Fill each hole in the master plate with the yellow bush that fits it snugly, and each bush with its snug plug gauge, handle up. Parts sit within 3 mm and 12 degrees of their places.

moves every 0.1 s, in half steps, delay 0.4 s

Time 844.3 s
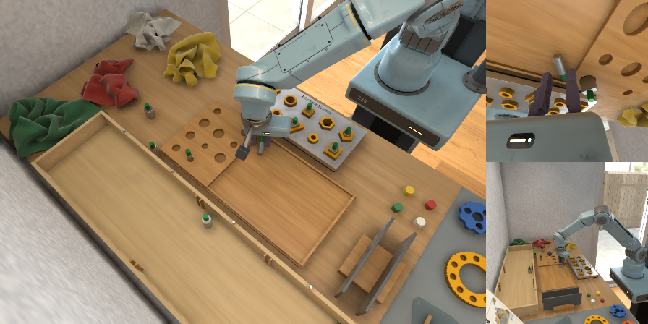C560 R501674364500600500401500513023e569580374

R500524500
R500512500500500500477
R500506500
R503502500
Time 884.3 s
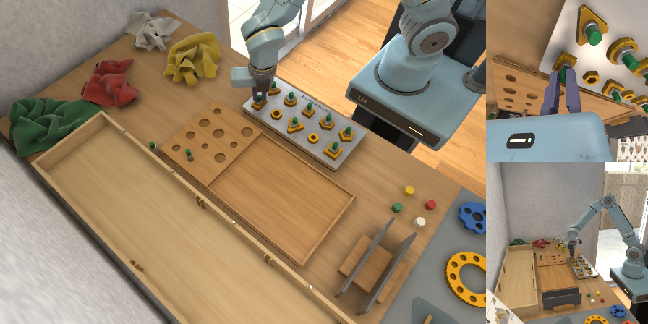C560 R505672398499600499600501502011e556565429

hold
R500484500
R495470497
R476466486496504501500
R452474474491512502500
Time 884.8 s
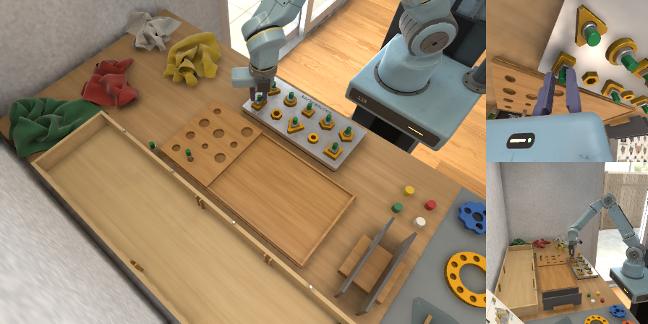C560 R506672398499600499600501502019e556565429

R428486463485520504500
R413494451481526508500
R405498447478528507500
R403500447476528508500
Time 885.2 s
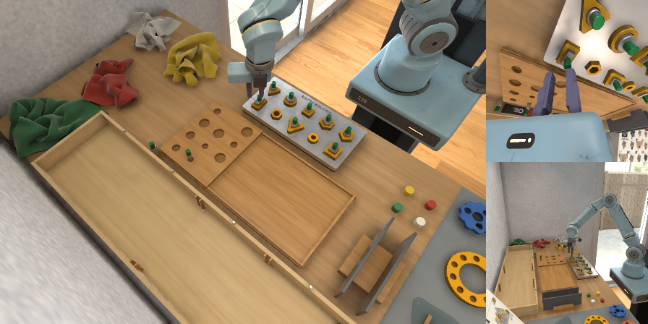C560 R502666396499600497600501500019e558564429

R403500447476530508500
R403498447476530508500
R404498448477530510500
R401500448476530508500
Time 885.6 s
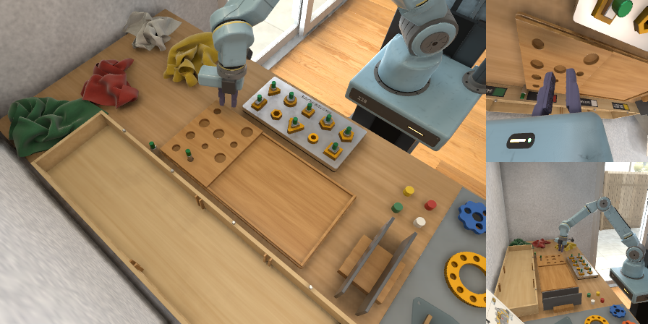C560 R483665386492598483598504480019e549570428

R403498447476530508500
R405500450479530509500
R411500451481526508500
R421504458482522506500
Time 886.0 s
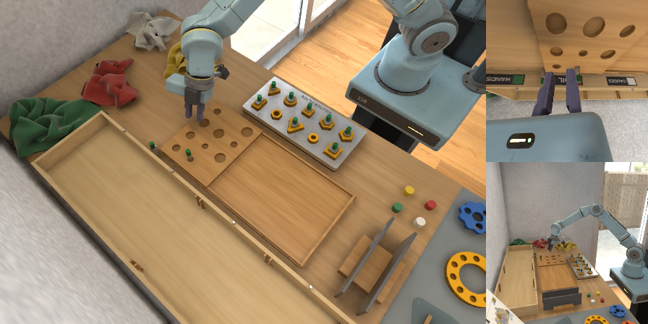C560 R462664374481593469591505458019e538581425

R446508473
R475512487497506502500
R491510495498502501500
hold
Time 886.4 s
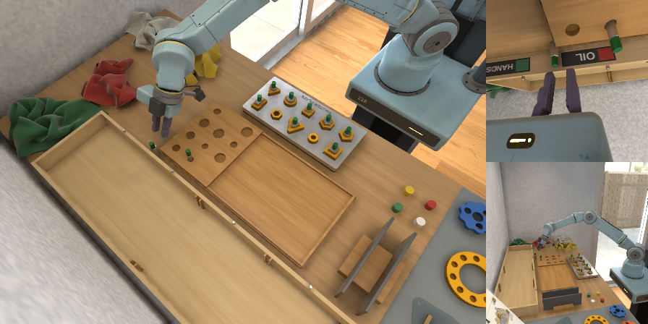C560 R442664364469587460580501441019e529595418

hold
R500500500
hold
hold
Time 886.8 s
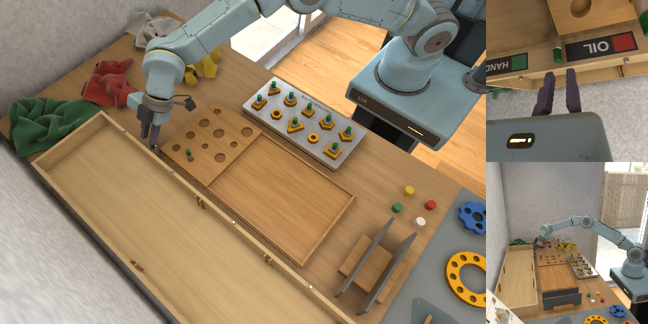C560 R437666361467585459578500437019e526603415

R501502502
R501506504500500503500
R502508506
R502510506
R501520502501500502500
R500528500
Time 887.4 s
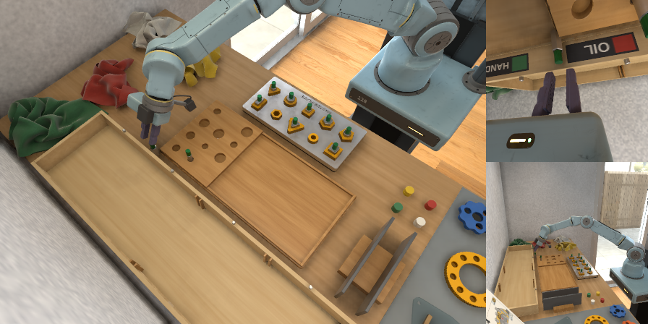C560 R437666361466585459578500437019e525603415

R500522500
R498512501500500500481
R498506501
hold
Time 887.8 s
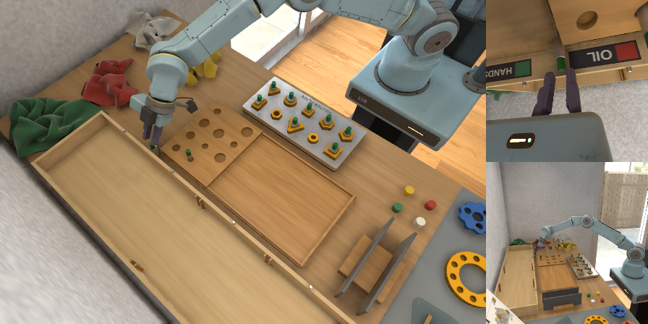C560 R437670362465584459578502437019e525603416

hold
hold
R500496500
R500490500
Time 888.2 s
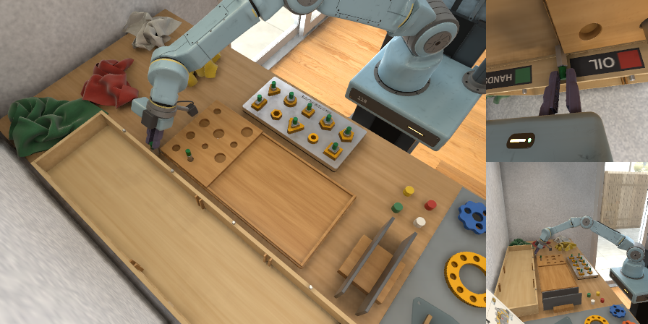C560 R437672362465584459578502437011e525605416

R500480500
R500476500
R500482500
hold
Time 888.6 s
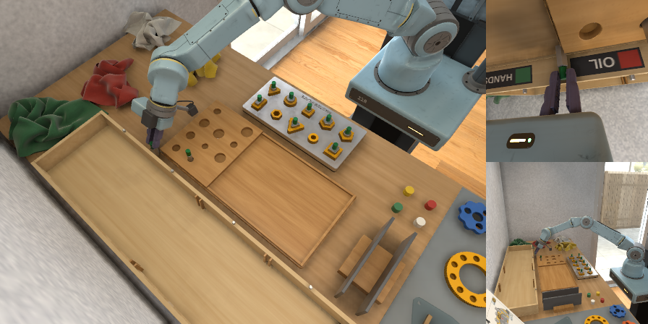C560 R437672362465584459578502437010e525605416

hold
hold
R507490502500498500500
R521480507500494500500
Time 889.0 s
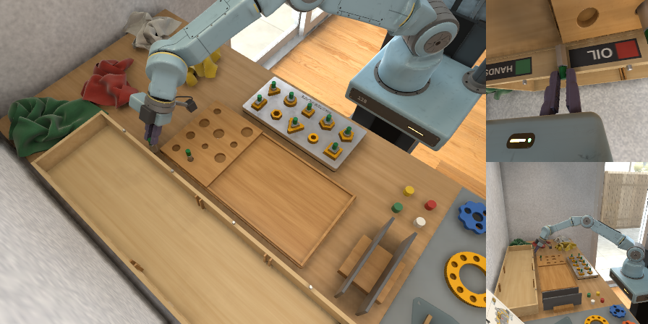C560 R437668362465584459578502437010e525603416

R551478516500480500500
R580486524499464498500e519448574
R596488532499454498500
R601490532499452498500
R606492531499450498500
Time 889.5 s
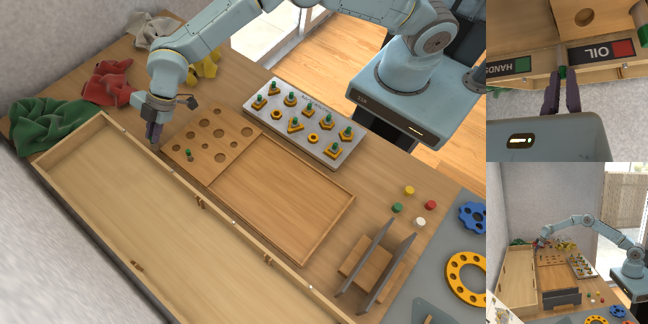C560 R439666363466584458579502439010e527600417

R604492533500450497500
R606490534500448497500
R607490536499448498500
R604492536499450498500
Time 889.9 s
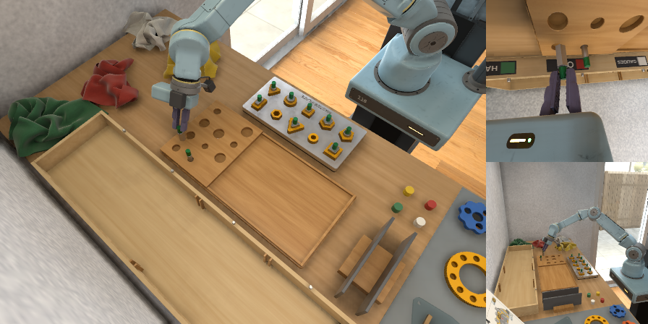C560 R458664369480584450594502466010e532589434

R604492536500450497500
R605492537500448497500
R602494537500450497500
R596494534499458498500
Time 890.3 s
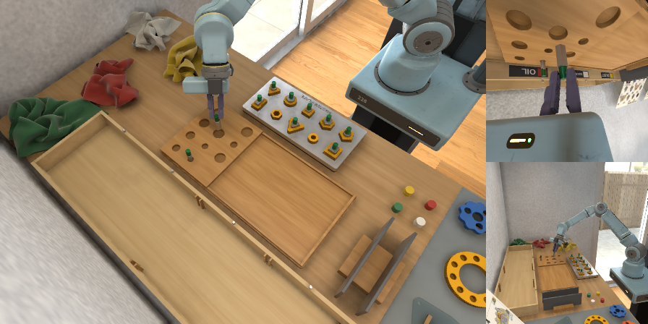C560 R481662376501585447600501503010e538583448

R585498530499464498500
R554504521502478499500
R525512509502492499500
R510510503
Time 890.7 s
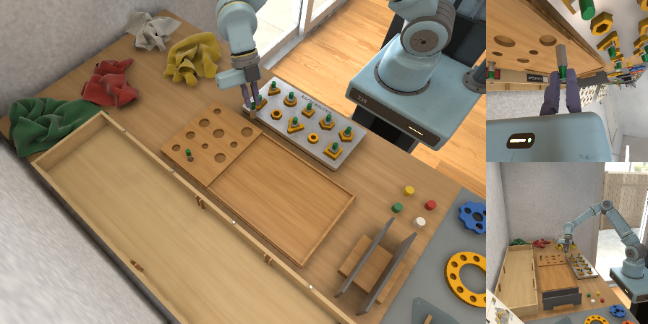C560 R504661384521585451592500539010e544578458

hold
R500502500
hold
R500500500
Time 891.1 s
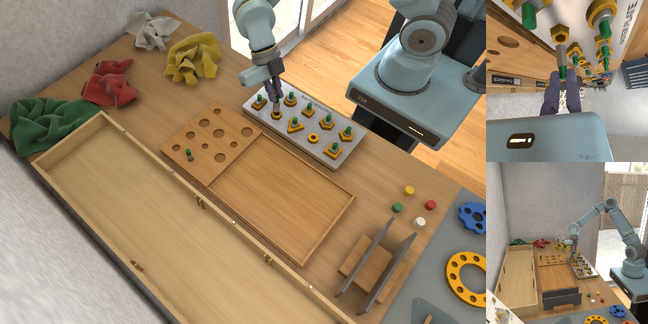C560 R516662389530585456584499555010e548576462

hold
hold
hold
R500504500498500501500
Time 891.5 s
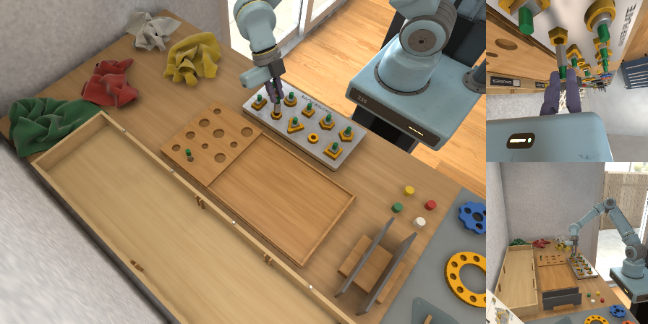C560 R516662389530585456584499555010e548576462

R500510500
R500512500498500501500
R500510500
R500508500
R500510500
R500516500
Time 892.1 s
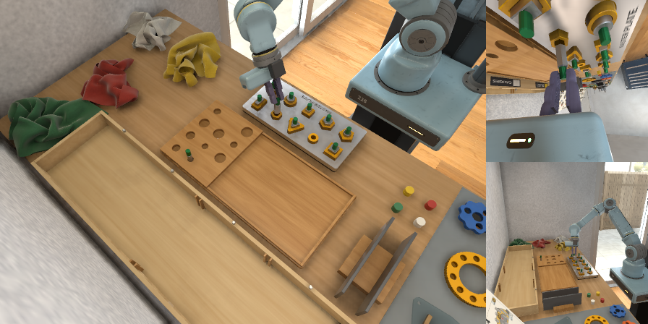C560 R516664389529584455584500555010e548576462

R500520500
R500520500
R500520500
R500514500
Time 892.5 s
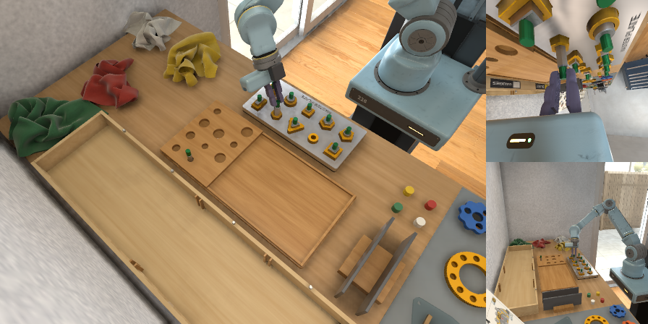C560 R516666389529584455584500555010e547578463

R500510500
hold
hold
hold
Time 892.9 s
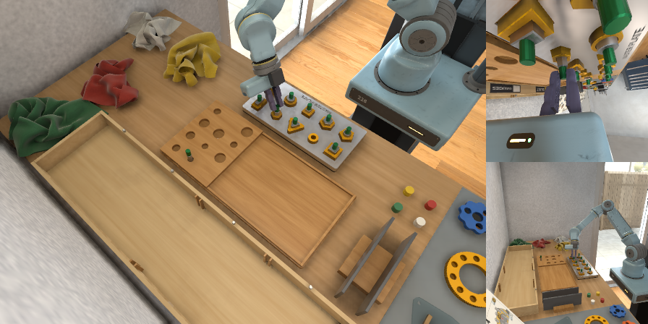C560 R516670389529584455584500555010e544580463

R503500500500500500514
R504500502500500500508
hold
hold
hold
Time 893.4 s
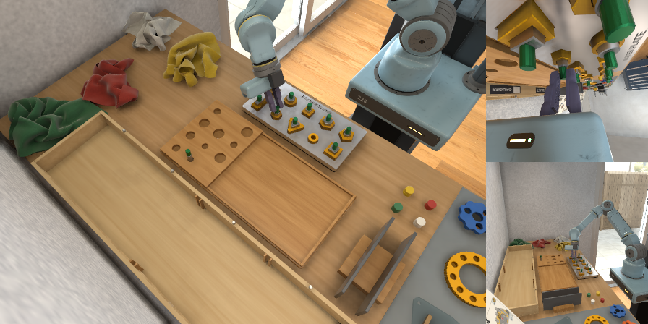C560 R516671389529584455584501555010e544581463

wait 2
R499486498
R495474497501502502500
R475470484504510502500
R450474468508518501500
R429482454516528500500
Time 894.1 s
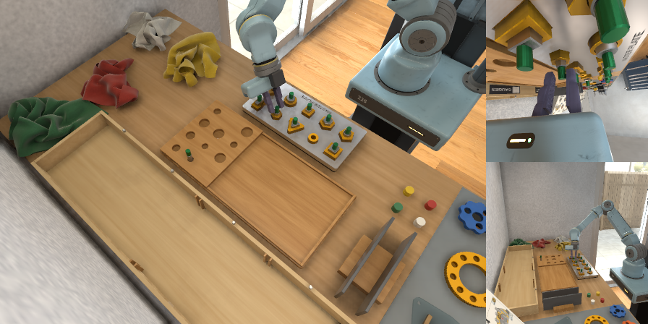C560 R517671389529584455584501555019e544580463

R417490448521538501500
R411494445522542503500
R410496446524542504500
R408498445524544504500
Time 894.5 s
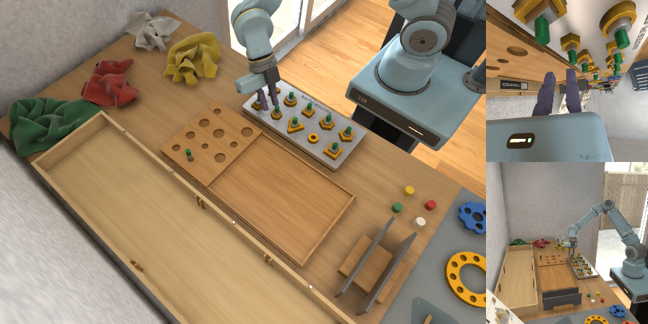C560 R511665385525586456588500548019e545577458

R408500445524544504500
R410498446524542504500
R413500447522542503500
R418502450520538502500
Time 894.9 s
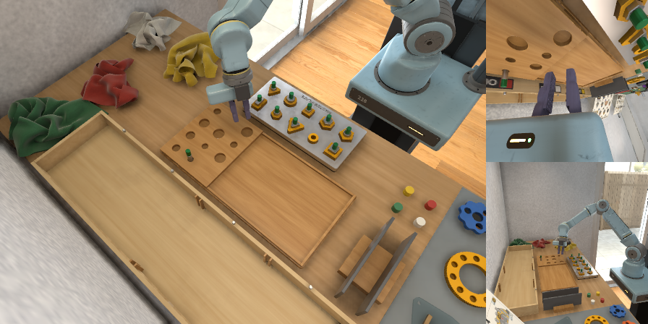C560 R492663374512593465598495520019e541578439

R427504458518532504500
R449508471512520503500
R474514483506508501500
R488512494
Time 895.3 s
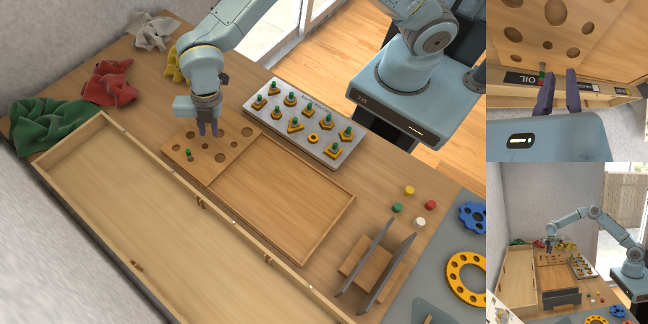C560 R473662362501598479599497487019e535587417

hold
R500502500
hold
hold
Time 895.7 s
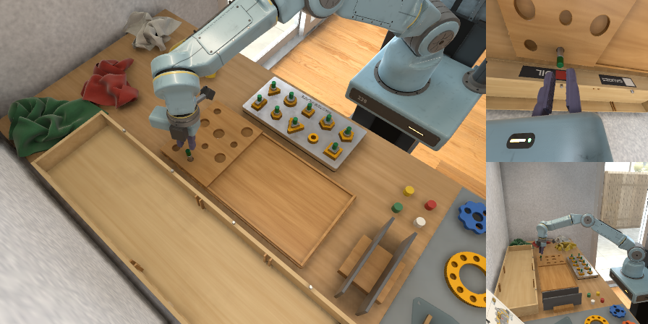C560 R462664355497599488596499471019e531599404

R501508502500502503500
R502516503
R500524503
R498530501
R500526500
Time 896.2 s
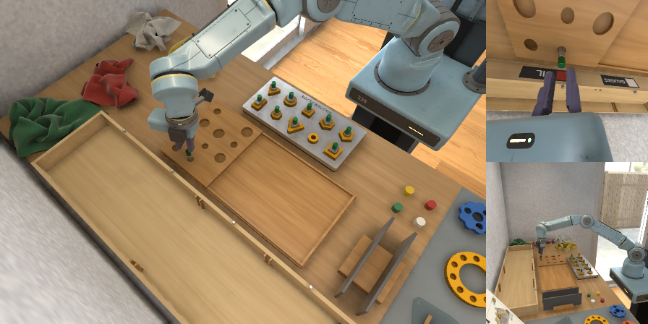C560 R461665355497599488596500471019e531600403

R500514500501500502481
R498504501
hold
R498500501
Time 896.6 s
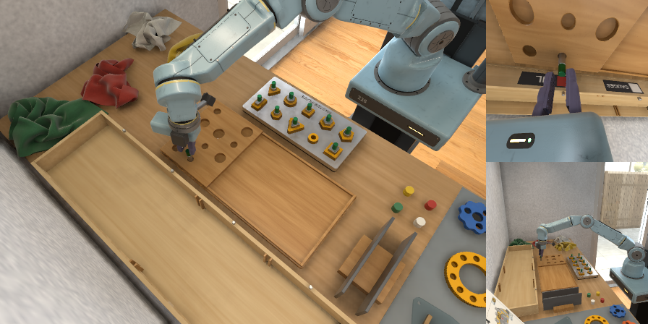C560 R461670355496599488595501470019e530600404

hold
R500496500
R500490500
R500480500
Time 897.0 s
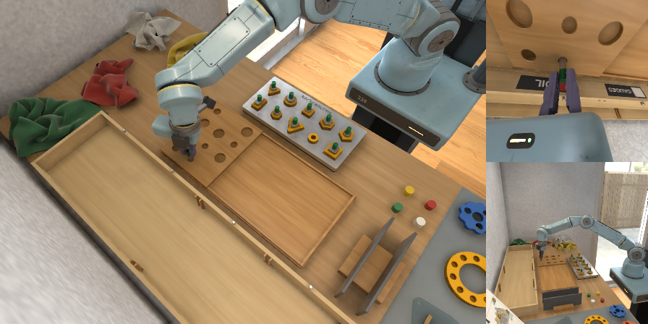C560 R461671355495599489595501470011e530601403

R500476500
R500484500
hold
hold
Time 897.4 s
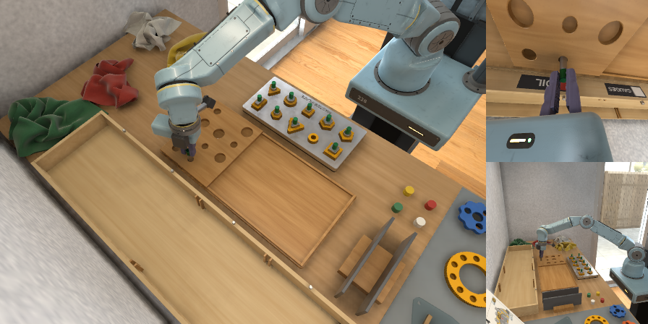C560 R461671355495599489595502470010e530601403

R520494502
R541486506e520454525
R567484511e533434533
R588492515
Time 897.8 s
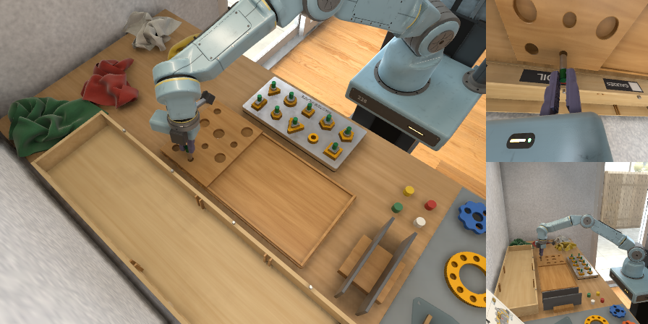C560 R461667355495599489595502470010e531599403

R604492516
R606490519500500497500
R608492517
R609494516
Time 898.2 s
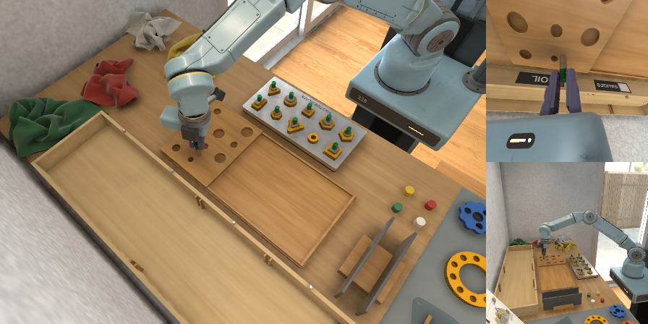C560 R469665357495599489595502470010e535590408

R610492518
R609492519
R609492519
R608494517500500497500
